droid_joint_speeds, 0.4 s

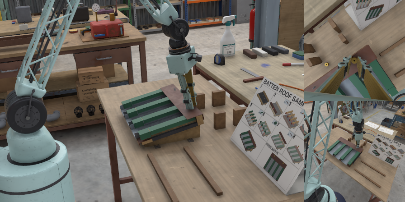R joints 39 24 120 -2 26 53, 552 -433 141, 12 -12 -98, -99 -1 -12, 23. Torso joints 34. Base. Camera -902 -1069 816, 80 46 -38, 47 -88 -6

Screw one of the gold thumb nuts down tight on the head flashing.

[0.01, 0.00, 0.00, 0.04, 0.01, 1.47, 0.92, 0.000, 0.000, 0.000, 0.000]
